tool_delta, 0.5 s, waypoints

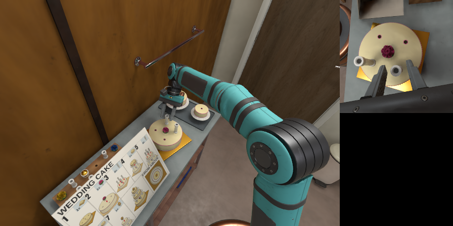R 21 647 590, -19 87 -46, -91 1 40, 39. Camera 763, 4 72 69, 100 -6 0

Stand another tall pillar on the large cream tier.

R551516469495496501500
